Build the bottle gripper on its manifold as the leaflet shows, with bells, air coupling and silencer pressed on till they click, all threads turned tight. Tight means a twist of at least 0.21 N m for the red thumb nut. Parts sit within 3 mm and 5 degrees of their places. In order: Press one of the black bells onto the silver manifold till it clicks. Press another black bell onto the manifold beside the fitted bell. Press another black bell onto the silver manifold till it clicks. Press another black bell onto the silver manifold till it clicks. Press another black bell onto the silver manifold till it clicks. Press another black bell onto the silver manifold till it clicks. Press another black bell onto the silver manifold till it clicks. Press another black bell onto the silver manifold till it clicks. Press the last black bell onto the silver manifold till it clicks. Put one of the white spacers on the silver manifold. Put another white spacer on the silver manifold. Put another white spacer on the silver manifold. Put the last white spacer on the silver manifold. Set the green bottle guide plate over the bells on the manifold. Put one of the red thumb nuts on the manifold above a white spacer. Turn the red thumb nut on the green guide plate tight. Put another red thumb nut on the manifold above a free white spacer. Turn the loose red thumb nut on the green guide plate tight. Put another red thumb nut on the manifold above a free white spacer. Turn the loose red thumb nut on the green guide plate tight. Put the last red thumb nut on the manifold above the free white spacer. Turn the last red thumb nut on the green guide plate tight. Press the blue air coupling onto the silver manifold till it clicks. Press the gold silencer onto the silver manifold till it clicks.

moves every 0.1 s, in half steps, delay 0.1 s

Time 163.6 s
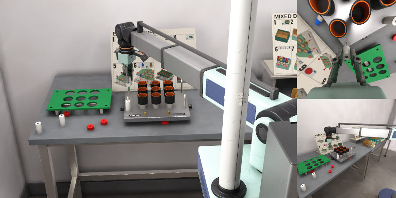C529 R473706667500600500450500413020e485649645

R498546501
hold
hold
hold
R500502500500500500513
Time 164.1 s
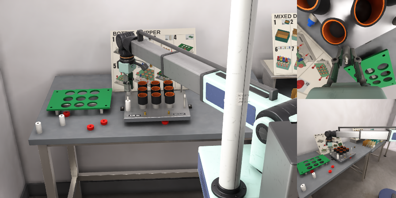C529 R473715667500600500450500413020e485657646

hold
hold
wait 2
R500498500
R500496500
R500478500
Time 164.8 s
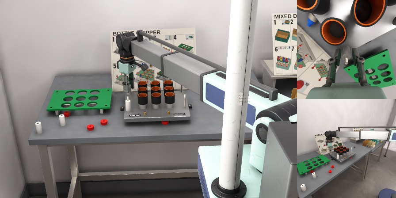C529 R473715667500600500450500413033e485657646

R499456498
R492426494500498500500
R480414486
R457436472500494500500
R435470456500492500503
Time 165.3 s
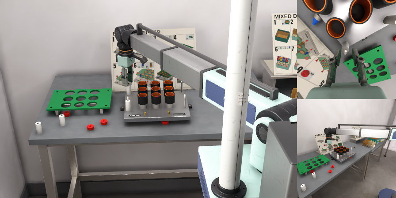C529 R471705666500600500451500413033e484648645

R415502442500490500500
R404516433500490500500
R397520428500490500500
R394522428500490500500
R392524425498488501500
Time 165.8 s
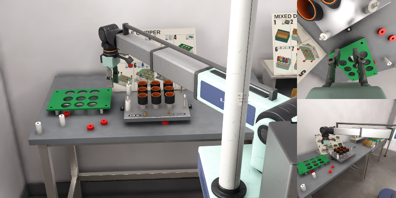C529 R454703655500600500457501410036e469646634

R392524425498488501500
R392524425498488501500
R392522425500488500503
R392522425500488500500
R392522425500488500500
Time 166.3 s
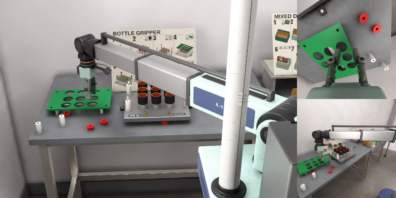C529 R431708639500600500465500406036e448651620

R392524425500490500500
R394524428500490500500
R411520437498490501500
R431514451498492501500
R459508472
